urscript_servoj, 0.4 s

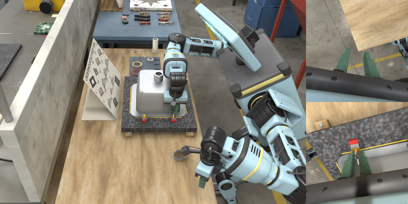R joints 129 11 -93 103 -85 91 2, 432 7 102, 0 -8 -100, 100 0 0, 13. L joints 148 92 -95 116 99 -108 -6, 371 486 190, 0 0 -100, -53 -85 0, 31. Torso joints 318. Base. Camera 608 1119 1076, -5 -77 -63, -100 4 3
servoj([2.2458, 0.1865, -1.6223, 1.7900, -1.4821, 1.5942, 0.0301]) # right
rq_move(226) # right
servoj([2.5861, 1.6052, -1.6574, 2.0307, 1.7198, -1.8897, -0.1050]) # left
rq_move(183) # left
set_torso([0.318])
set_base([0.000, 0.000, 0.0000])

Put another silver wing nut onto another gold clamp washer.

servoj([2.2341, 0.1857, -1.6318, 1.7999, -1.4955, 1.5845, 0.0399]) # right
rq_move(255) # right
set_base([0.000, 0.000, -0.0001])
